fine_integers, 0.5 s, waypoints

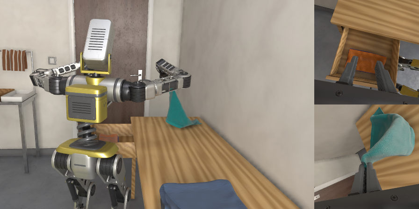R 602 -326 1085, 60 -26 -76, -80 -9 -60, 3. L 454 150 1044, 19 -54 -82, -95 -33 -1, 36. Base. Camera -1111 -507 1363, 96 15 -24, 17 -98 5
60155,-32647,108460,-19297,19333,-9409,270,45359,15003,104382,22033,-15770,7008,3603,0,0,0

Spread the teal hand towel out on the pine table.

57514,-29038,114460,-15534,20951,-7648,48,44537,15067,105782,21028,-14847,8473,3603,-1,1,4
